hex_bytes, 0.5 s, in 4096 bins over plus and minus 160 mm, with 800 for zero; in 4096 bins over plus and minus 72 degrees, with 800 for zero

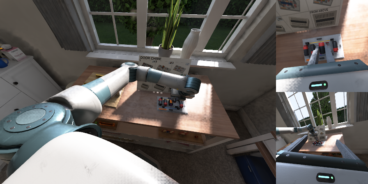R 498 338 -99, -17 7 98, 91 38 13, 128. L 276 569 414, 4 93 37, 99 1 -14, 24. Base. Head 30 50. Camera 652, 0 76 65, 100 0 0

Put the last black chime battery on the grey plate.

8008008008008008000007D88D4827800800800FF4800800800800800
